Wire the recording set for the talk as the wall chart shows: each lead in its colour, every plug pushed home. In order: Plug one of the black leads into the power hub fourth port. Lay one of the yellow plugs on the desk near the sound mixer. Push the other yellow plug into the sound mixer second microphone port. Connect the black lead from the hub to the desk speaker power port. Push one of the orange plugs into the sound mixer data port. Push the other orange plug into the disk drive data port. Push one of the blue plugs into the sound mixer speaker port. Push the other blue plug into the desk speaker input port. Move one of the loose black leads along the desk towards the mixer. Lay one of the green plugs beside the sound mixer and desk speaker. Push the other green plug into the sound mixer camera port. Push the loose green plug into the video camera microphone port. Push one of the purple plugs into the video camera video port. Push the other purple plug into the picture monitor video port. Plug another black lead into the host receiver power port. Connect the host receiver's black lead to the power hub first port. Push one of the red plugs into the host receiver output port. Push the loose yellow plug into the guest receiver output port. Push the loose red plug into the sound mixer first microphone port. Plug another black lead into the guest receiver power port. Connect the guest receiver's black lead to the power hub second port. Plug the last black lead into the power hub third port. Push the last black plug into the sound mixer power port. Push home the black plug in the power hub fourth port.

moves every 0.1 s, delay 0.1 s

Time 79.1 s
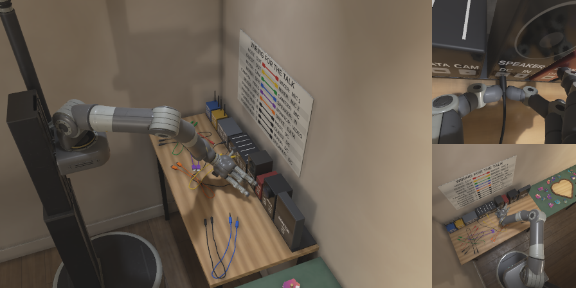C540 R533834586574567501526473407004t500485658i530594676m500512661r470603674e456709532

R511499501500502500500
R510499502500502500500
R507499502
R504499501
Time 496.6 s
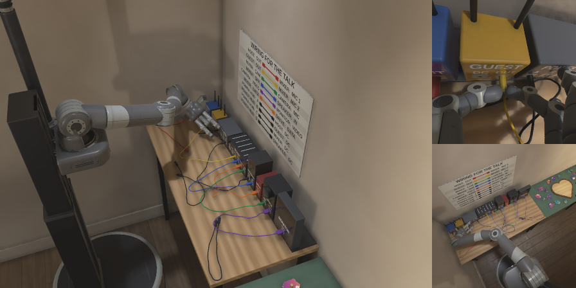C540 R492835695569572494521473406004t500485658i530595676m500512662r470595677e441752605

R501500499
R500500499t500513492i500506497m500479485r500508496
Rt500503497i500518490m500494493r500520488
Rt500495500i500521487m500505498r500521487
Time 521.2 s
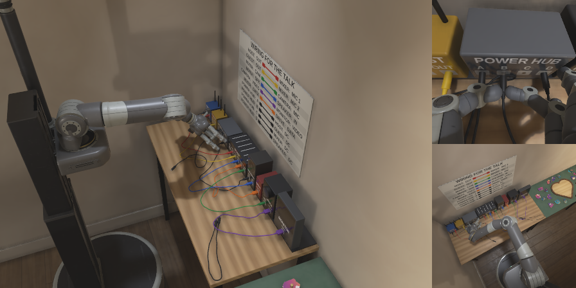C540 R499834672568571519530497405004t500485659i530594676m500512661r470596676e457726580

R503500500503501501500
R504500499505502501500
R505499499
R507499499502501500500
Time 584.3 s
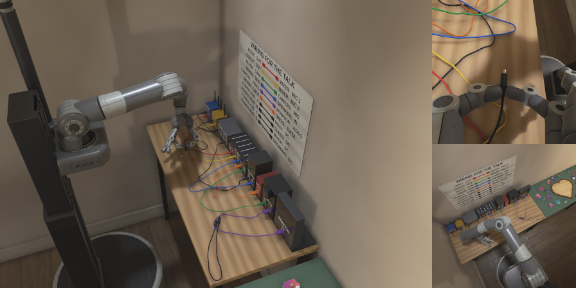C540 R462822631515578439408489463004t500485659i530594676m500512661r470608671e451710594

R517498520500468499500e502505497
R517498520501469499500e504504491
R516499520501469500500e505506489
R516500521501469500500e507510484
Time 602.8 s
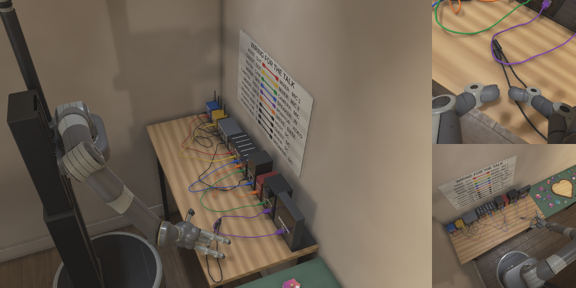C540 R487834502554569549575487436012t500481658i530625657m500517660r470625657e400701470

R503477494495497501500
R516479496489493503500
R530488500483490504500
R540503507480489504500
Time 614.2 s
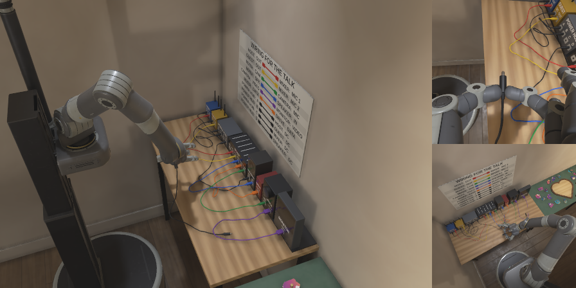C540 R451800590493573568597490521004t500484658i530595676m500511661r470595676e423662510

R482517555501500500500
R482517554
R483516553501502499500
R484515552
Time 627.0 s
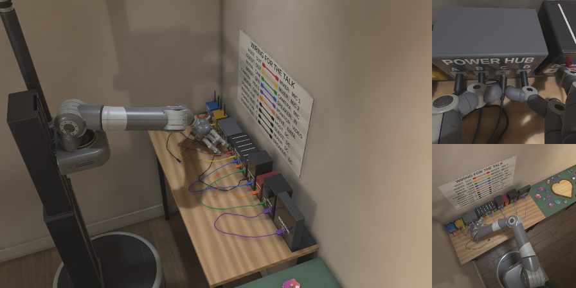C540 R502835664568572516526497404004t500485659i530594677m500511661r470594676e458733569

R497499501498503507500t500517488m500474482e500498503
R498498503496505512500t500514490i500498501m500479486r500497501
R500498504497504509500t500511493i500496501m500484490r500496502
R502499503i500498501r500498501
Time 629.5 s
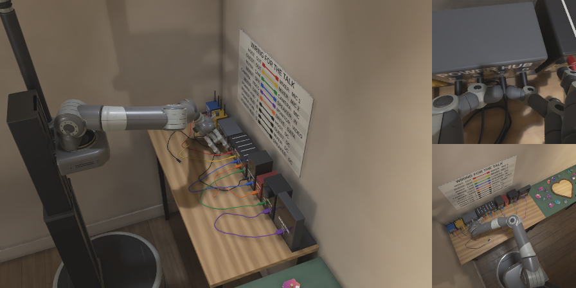C540 R503834664558581513519502402003t500486657i530594677m500513663r470594676e458731569

R510500501500503499500
R508500501500503499500m500469476
R505500501e499504500
R503499500
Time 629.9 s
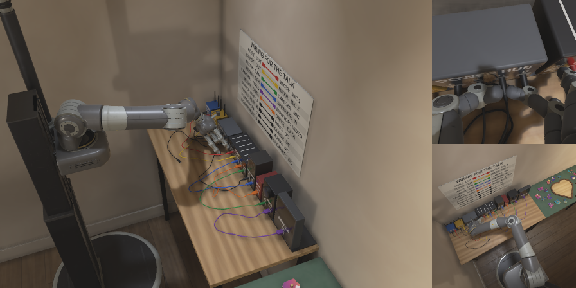C540 R504834665559580511515502401003t500486657i530595677m500513663r470594676e458732570

hold
R503500499
Rt500515492m500469475
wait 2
R501500500
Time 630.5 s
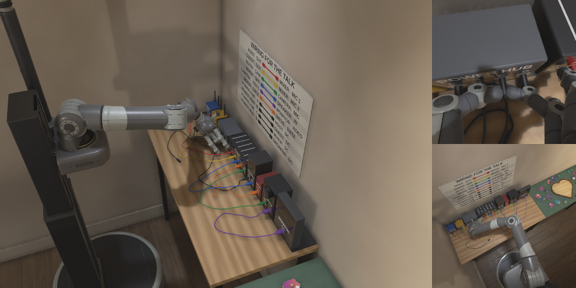C540 R504834665559580511515502401003t500486657i530595677m500513663r470594676e458732570

R500500500500500500500t500511495m500475482
R499500500t500504498m500491495
Rt500499500m500501500
Rt500498500m500502500
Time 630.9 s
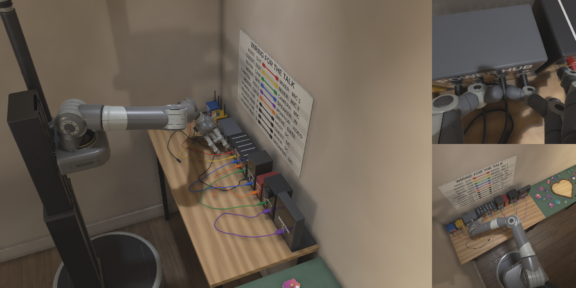C540 R504834665559580511515502401004t500486657i530595677m500513663r470594676e458732570

Rt500496500m500504500
R500500500t500495500m500505500
Rt500490500i500515492m500511498r500515492
Rt500493500i500519489m500508498r500517491
Rt500495501i500519489m500504498r500517490
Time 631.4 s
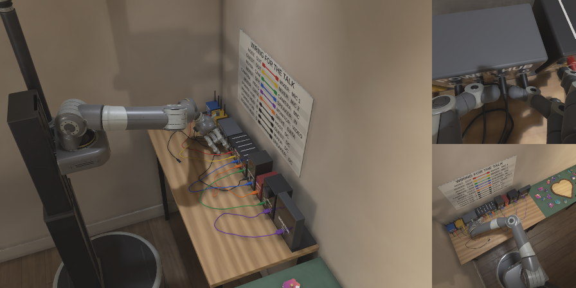C540 R504834665559580511515502401019t500479657i530602673m500521662r470602673e458732570

Ri500516489r500516489
Rt500498501i500511491r500513490
Ri500507494r500509492
Rt500498501i500505496r500505496
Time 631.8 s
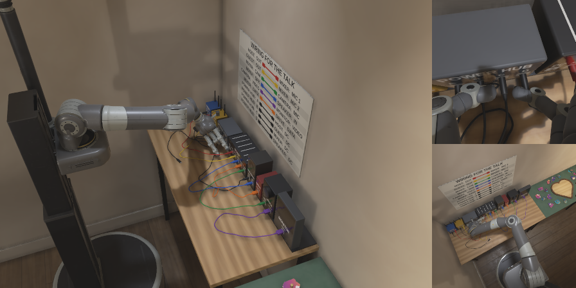C540 R504834664559580511515502401023t500476657i530620661m500523661r470619662e458732570

Rr500504497
Rr500503497
Rr500502498
R500500500t500501501m500497500r500501499
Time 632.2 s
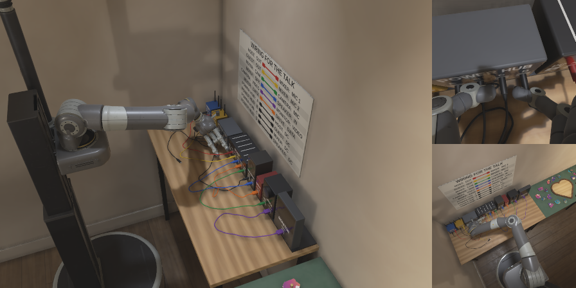C540 R504834664559580511515502401024t500476658i530622659m500523661r470623658e458732570

R498494500t500502499i500502498m500495497r500502498
R496487499t500508496i500499501m500486493r500499501
R491483500500501500500t500514493i500495504m500479488r500495504
R484483502500503500500t500500501i500501499m500502502r500501498
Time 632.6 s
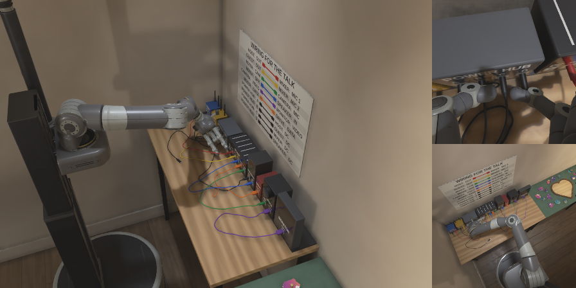C540 R503830664559580511515502401010t500480656i530621660m500513656r470621661e459728569

R477486501499507499500t500498503i500504496m500509506r500505495e499492511
R473490499498511499500t500497504m500510507r500508493e498495515
R472492495498515499500r500505496
R471494493498517498500r500501499
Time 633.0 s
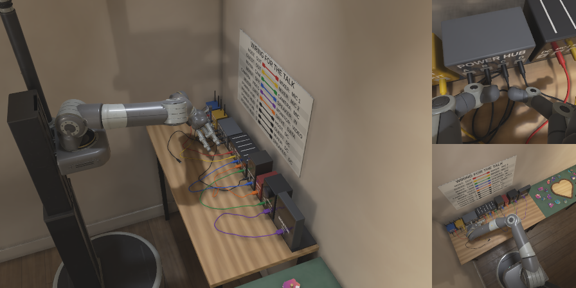C540 R494825664560580505506502400012t500481657i530623658m500517659r470624657e458726573

R470496492498517498500
R469498490497518499500e493495528
R469499488497519499500
R469501487497520499500
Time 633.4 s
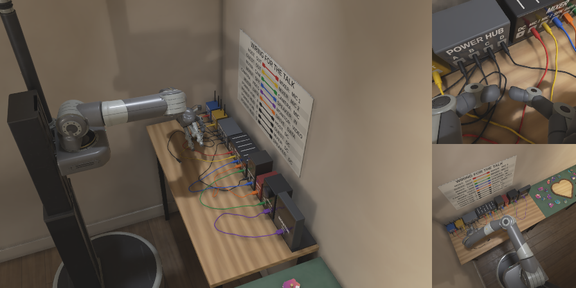C540 R481823660561578488480500402012t500481658i530624657m500517660r470625657e456722583

R467503486496522499500e487493535
R465503484496523499500e486493534
R463506481496525499500e485495533
R462507479495527499500e484496532
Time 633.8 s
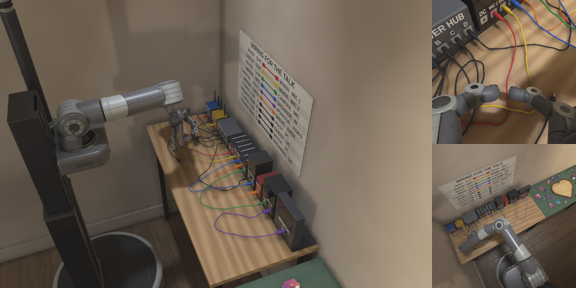C540 R464824652554576463447497416012t500481658i530624657m500517660r470625657e450718599

R463511478495528500500e486500526
R467514478496527501500e489504520
R476517479496521501500e495508513
R486518483497513501500e499510505
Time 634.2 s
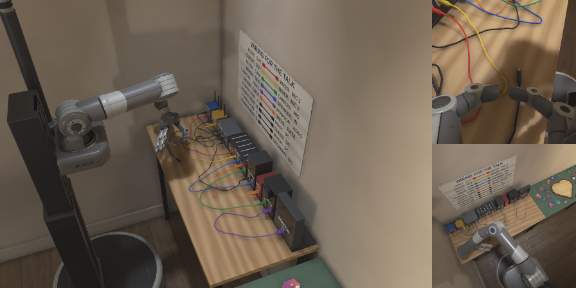C540 R449829643538573443420494440012t500481658i530624657m500517660r470625657e446718607

R493513490499506501500e500510501
hold
R500500500500501500500
hold
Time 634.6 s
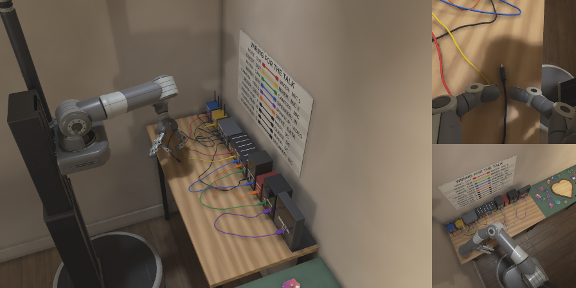C540 R445834638530572437414492450012t500481658i530624657m500517660r470625657e445721608

hold
R503505493
R507510484500499500500
R508514483
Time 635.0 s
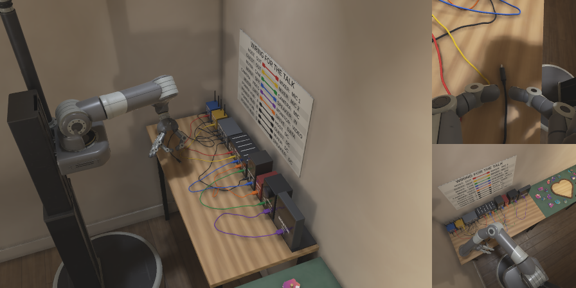C540 R446835637530572437414492450012t500481658i530624657m500517660r470625657e445721607

R507516486e506513489
R504515492
R502512497
R500507499
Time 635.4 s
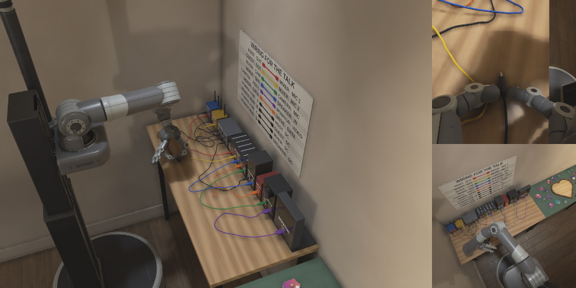C540 R449841631530572437414492450012t500481658i530624657m500517660r470625657e448726603

R499504500
hold
hold
hold
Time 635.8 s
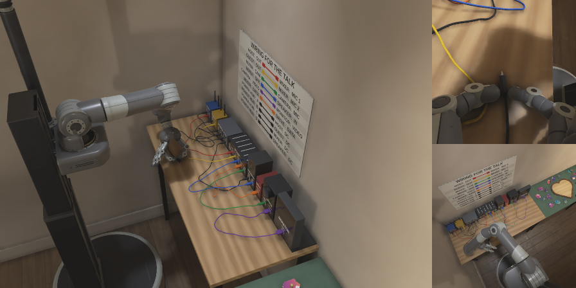C540 R449843631531572438414493450012t500482658i530624657m500517660r470625657e447727603

Rt500505500m500495500
hold
Rm500495500
Rt500504500m500495500
Rt500502498i500498502m500495497r500498502
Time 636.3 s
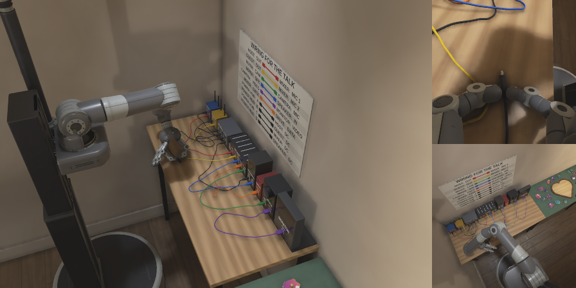C540 R449843631531572438414493450005t500485658i530624657m500513660r470625657e447727603

Rt500503498i500496504m500494497r500497503
Rt500504497i500494505m500493496r500496504
Rr500494505
Rt500505497i500497503m500492496r500493505
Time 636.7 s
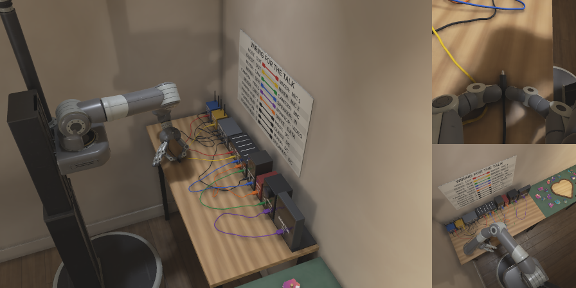C540 R449843631531572438414493449005t500484658i530620661m500512660r470622660e447727603

Rt500506497i500496503r500495504
Ri500495504m500491495r500496503
R501497500499500502500i500497502m500490495r500496503
R505486501498500504500t500507496i500497502m500489494
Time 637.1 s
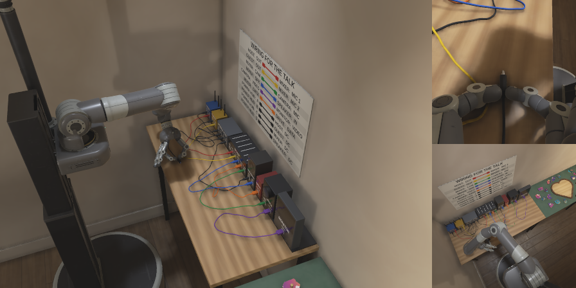C540 R449843631531572438414493449005t500484658i530616664m500512660r470616664e447727603

R512476502496497506500i500497502r500497502e504488493
R521474503494489509500t500508495i500495503m500488493r500496503e505490492
R528478504492482510500i500495503m500487493r500495503e504495493
R533482505492476508500t500509495i500496503e505499491
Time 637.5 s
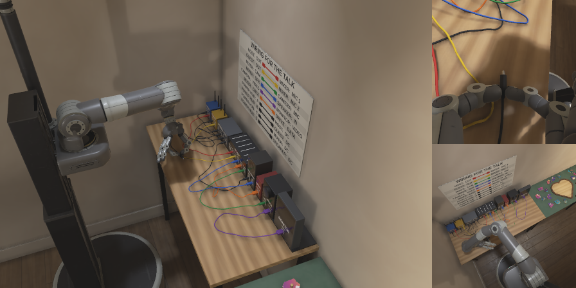C540 R454835632529571436420482444004t500484658i530612667m500512660r470611667e449723601

R534489505493472506500m500486492e508502485
R535492504495471503500t500510494i500498501m500485491
R533494504498472501500r500499501
R530497504500474500500t500511493m500484490
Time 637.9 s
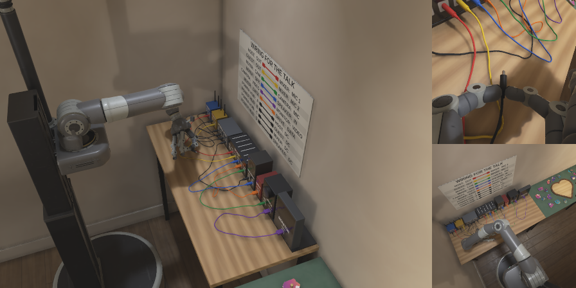C540 R472828634549568446454467417004t500484658i530607670m500512660r470607669e453723592

R528499503502476499500i500499501m500483490r500498501
R526501503504479498500e511513460
R524502503505480499500t500512493i500497501m500482489r500498501e510516456
R523502503506481499500e507510459
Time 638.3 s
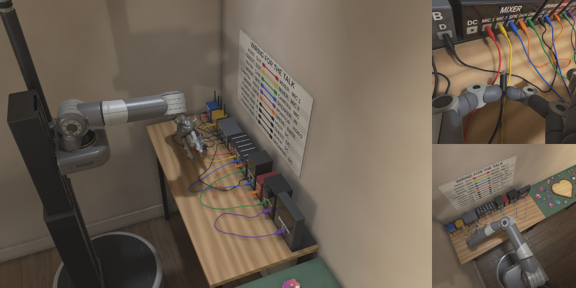C540 R484828637564569467484470406004t500484658i530606671m500512660r470605671e458727576

R523503503507482499500t500513492i500498501m500481488r500498501e505506460
R524504503508482500500t500514491i500498501m500480487r500497502e504503458
R523506502508483500500e502504460
R522506503508486501500i500497502m500479487r500497502
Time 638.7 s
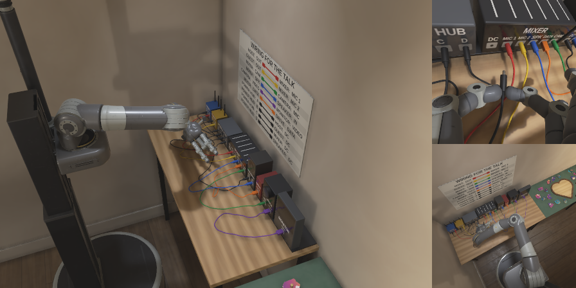C540 R494829638570571488507477403004t500485659i530603672m500512660r470604672e459729563

R520508504508489501500t500515490m500478486
R519511505507493501500
R516511504505497501500t500516490i500497501m500477485r500497501
R508506502
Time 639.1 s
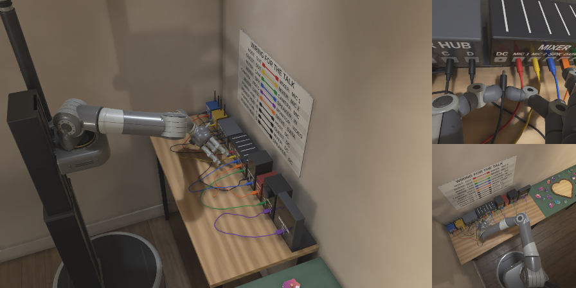C540 R505833641569572507523487403004t500485659i530601674m500512660r470601674e459731553

R502501501502500500500t500516489i500497501m500476483r500497501
R499500500t500514490i500497502m500478486r500497501
Rt500511493i500495503m500483490r500495502
R501501500500499500500t500508495m500487493r500495502e500503497
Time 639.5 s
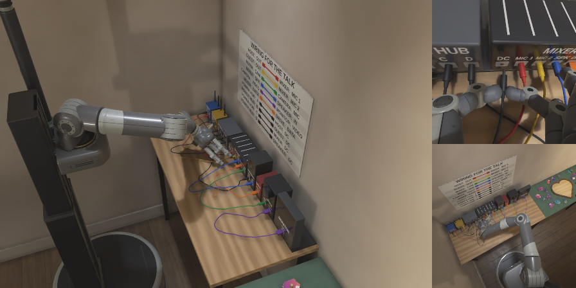C540 R506834641569572509523490403004t500485659i530597675m500512660r470596675e459731552

R505501502500497500500i500497501r500498501
R507501503501496500500
R506500503
R505500502500499500500i500502499
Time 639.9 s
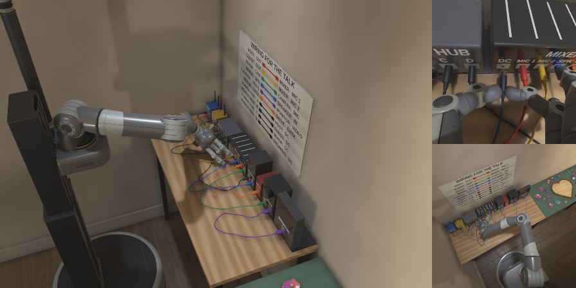C540 R508835642569572512527490404004t500485659i530593677m500512660r470594676e459731551

R505500503
R505500502
R503500501
Rt500510493m500485491r500501500
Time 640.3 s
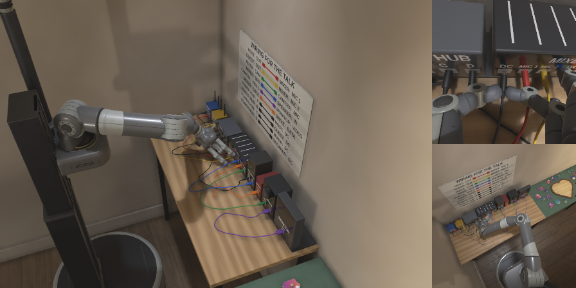C540 R509835643569572512527490404004t500485659i530594676m500512660r470594676e459731552

Rt500512492m500482489
Rt500513491m500480487
R502499500500501500500t500516489m500476484
R503499498500502500500t500517488m500474482
R504499497500503500500
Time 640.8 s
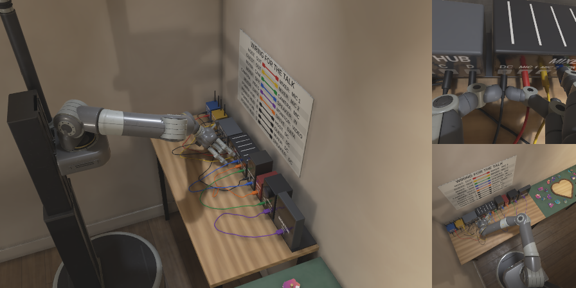C540 R510835643569572512527490404004t500485659i530594676m500512660r470595676e459731552

R505499498
R507499498
R507499497
R508500497
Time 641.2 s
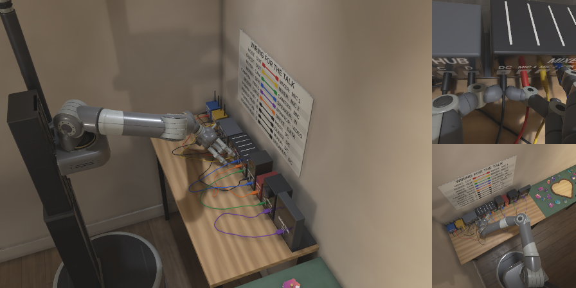C540 R510835643568572510525490404004t500485658i530594676m500512661r470595676e459731552

R507501499
hold
R507499501
Rt500516490m500472480
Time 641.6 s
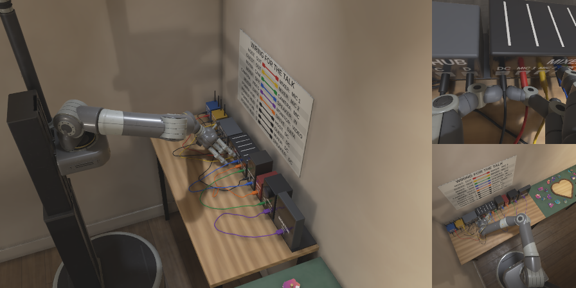C540 R511835642568572510525490404004t500486657i530594676m500513661r470595676e459731553

R508498500500501499500
R509499500500502499500
R510500500
R510500500500503500500e500504504
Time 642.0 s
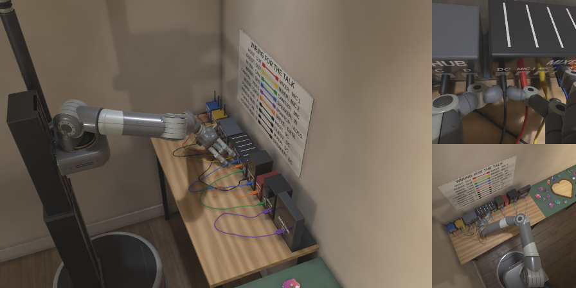C540 R511835643569572510524490403004t500486657i530594676m500513661r470595676e459731553

R508500501500504500500e500504505
R508500501500503499500e500503506
R505500501e500501504
R503499500e500501502
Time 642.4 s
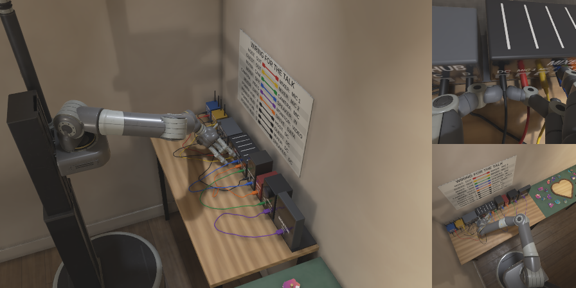C540 R512835643569572507521490403004t500486657i530595676m500513661r470595676e459732555

Rt500515491m500472478e500501501
hold
hold
R501500500500500500500
R499501499t500511494m500478485
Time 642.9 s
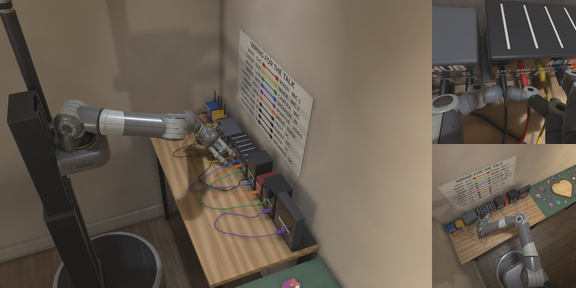C540 R512835643569572507520490403004t500486657i530595676m500513661r470595676e459732555

Rt500504498m500492495
Rt500499500m500501500
Rt500498500m500502500
Rt500496500m500504500
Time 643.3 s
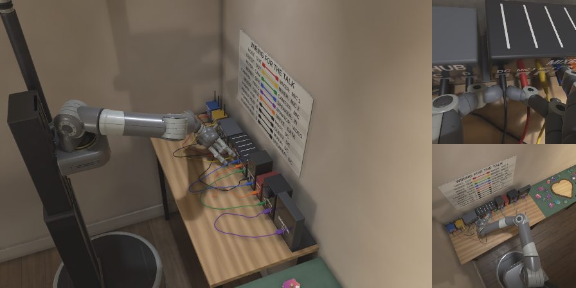C540 R511835643569572507520490403004t500485658i530595676m500513661r470595676e459732554

Rt500495500m500505500
Rt500489501i500514493m500509499r500515492
Rt500488502i500517491m500507499r500520489
Rt500488502i500517490m500504499r500519488
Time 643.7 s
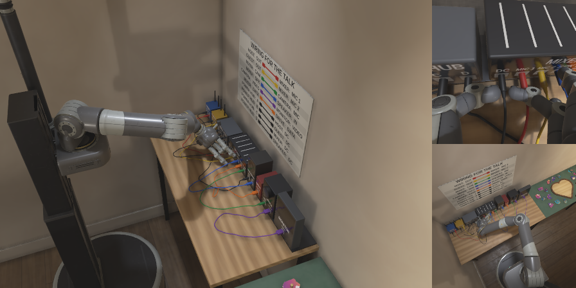C540 R511835642569572507520490403017t500480657i530602673m500520661r470602673e459732554

Rt500490501i500516489r500516488
Ri500513490r500516487
R499501503500500500500i500509492r500515487
Rt500493502i500505496r500511490
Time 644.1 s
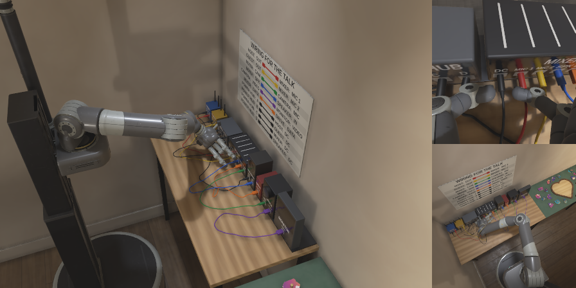C540 R512835642569572508520491403024t500475656i530619661m500522660r470620661e459732554

Rr500506494
Rt500494503i500501499
Rr500502498
Ri500501499r500500499
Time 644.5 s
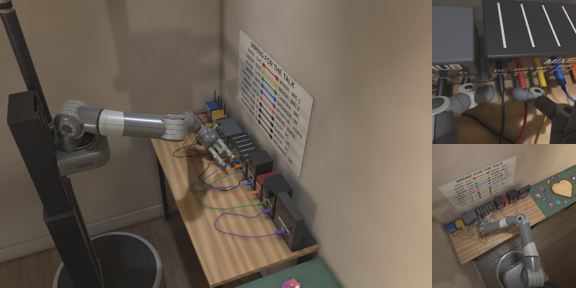C540 R512835642569572508521491403025t500474657i530624657m500522660r470630652e459732553

R498500504t500502502i500503497m500496500r500497503
R496494502t500505501r500496504
R492488501t500502501m500499500r500496504
R488482500t500505498i500502498m500494497r500495505e500491496
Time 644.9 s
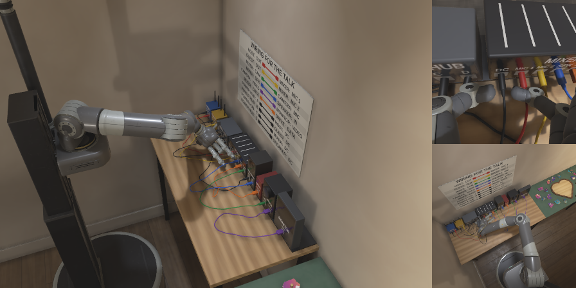C540 R510834643569572508521491403021t500476658i530621660m500520660r470628654e459731553

R483479500t500509495i500499501m500486492r500493506
R476474496499498499500t500513493i500495504m500479488r500493506
R468470491499497498500t500494501i500505496m500510503r500503497
R464467484499496497500t500482504m500526507r500505495
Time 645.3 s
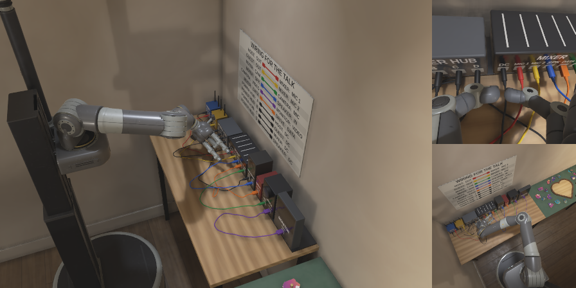C540 R503825642569572509522491403000t500484654i530619662m500507653r470620661e459725550

R463468479499495497500t500478505m500529508e496477478
R462470475499495497500e495479473
R463472473499495496500e494479474
R466475472500495496500e492480477
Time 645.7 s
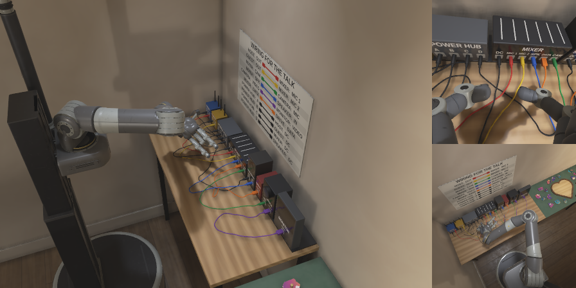C540 R486811633571569514529489405044t500466659i530624657m500533661r470624657e458715540

R468483472500495496500e492486476
R479494479499496497500e495495483
R490504487499497498500
R496506494
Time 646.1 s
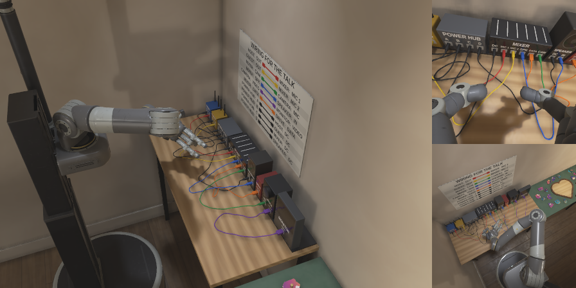C540 R473803621574564519536487408050t500462659i530624657m500535661r470624657e455709529

hold
hold
hold
R507505509501501501500t500505499m500496499
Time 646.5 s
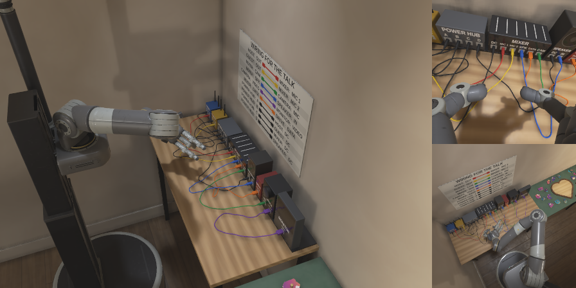C540 R472804621574564520537486408050t500462659i530624657m500535661r470624657e455709529

R515510520t500513499m500488499
R521514529501502502500t500512499
R525518535502502503500t500507499m500489499e507519526
R528522538502502503500t500504500m500495500e507523527
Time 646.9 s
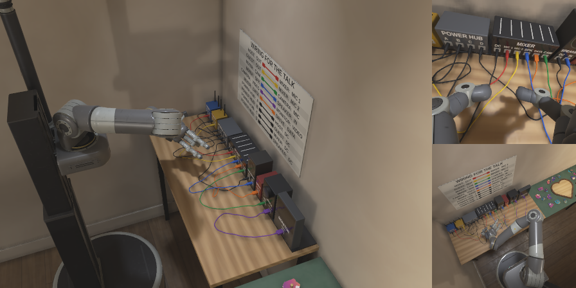C540 R478808628574565519535488407032t500471658i530624657m500526660r470624657e457712536

R530524538502502503500t500502500m500497500e506521529
R528526536502501502500t500502500e504522529
R525527530502501502500t500503499
R519523520t500502498i500498501m500494498r500499502
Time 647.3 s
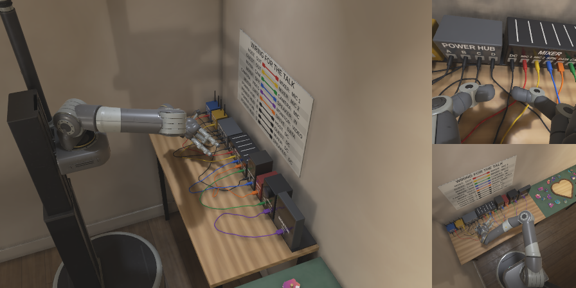C540 R492821647571568518532492406023t500475658i530624657m500521660r470624657e459725552

R514518512t500502500i500500499m500499500r500500501
R507511505t500503499i500499501m500495498r500498502
Rt500501501i500502499m500503501r500499500
Rr500501499
